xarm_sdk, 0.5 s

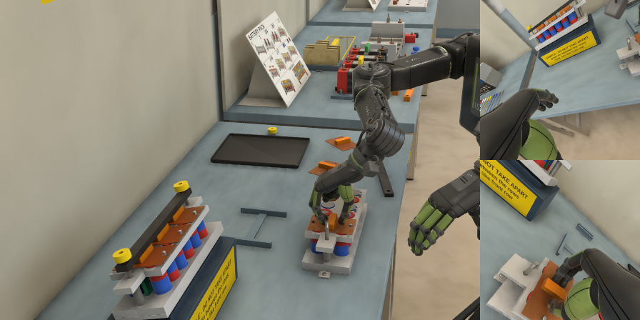R 520 124 96, -1 -2 -100, 90 -43 0, 22, tips 15 27 125, 24 64 125, 6 65 125, -10 43 56, -22 42 51. L 404 428 199, -1 0 -100, -100 4 1, 96, tips 15 16 120, 21 -110 122, 4 -110 123, -12 -111 120, -28 -108 100. Base. Camera 922 1377 822, -15 -90 -40, -98 18 -4
right.set_servo_cartesian([520.0, 123.7, 95.7, 179.8, 1.1, 64.8])
right.set_gripper_position(198)
right.move_thumb(14.7, 26.9, 124.7)
right.move_index(23.9, 63.7, 124.9)
right.move_middle(6.3, 65.0, 125.4)
right.move_ring(-10.2, 43.1, 55.9)
right.move_little(-22.1, 42.1, 50.9)
left.set_servo_cartesian([404.4, 428.2, 199.4, 179.6, -0.1, -92.5])
left.set_gripper_position(850)
left.move_thumb(15.4, 15.8, 120.4)
left.move_index(21.1, -109.6, 121.5)
left.move_middle(3.8, -110.5, 123.3)
left.move_ring(-12.3, -110.9, 119.7)
left.move_little(-28.0, -107.8, 99.9)
base.move(0.0, 0.0, 0.0)

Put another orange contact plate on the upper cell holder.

right.set_servo_cartesian([521.2, 123.8, 142.3, 179.8, 1.1, 64.7])
right.set_gripper_position(197)
right.move_thumb(14.7, 27.8, 124.8)
right.move_index(23.9, 64.7, 124.8)
right.move_middle(6.3, 65.1, 125.4)
right.move_ring(-10.2, 41.4, 62.9)
right.move_little(-21.1, 39.6, 56.6)
left.set_servo_cartesian([404.5, 428.1, 199.5, 179.6, -0.1, -92.5])
left.move_thumb(15.3, 15.8, 120.4)
left.move_index(21.1, -109.6, 121.6)
left.move_middle(3.9, -109.9, 123.0)
left.move_ring(-12.3, -110.9, 119.6)
left.move_little(-28.3, -109.0, 99.1)
